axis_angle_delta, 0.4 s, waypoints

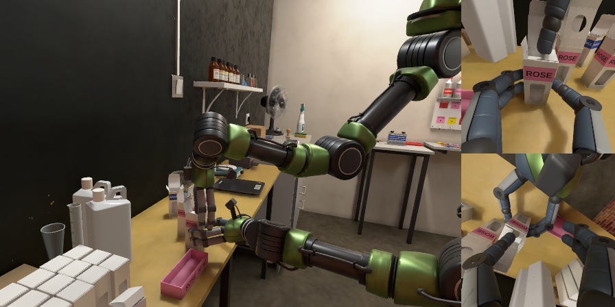R 608 79 111, 0 0 -100, -59 81 0, 75, tips 0 -46 145, 12 46 147, -12 46 147. L 629 44 49, 97 -1 -26, -1 -100 0, 36, tips 0 26 145, 12 -27 147, -12 -27 147. Base. Camera 347 675 422, 30 -93 -21, -95 -31 5

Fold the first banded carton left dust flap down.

right position: 0.8 3.2 1.4; rotation: -0.02 0.03 -1.00 3.4; gripper: 6.2; thumb: 0.0 0.6 0.0; index: 0.0 -0.5 0.0; middle: 0.0 -0.5 0.0
left position: 0.0 0.0 0.0; rotation: -0.71 0.33 0.62 0.6; gripper: 2.2; thumb: 0.0 -0.5 -0.1; index: 0.0 0.5 -0.1; middle: 0.0 0.5 -0.1
base: 0.0 0.0 0.0
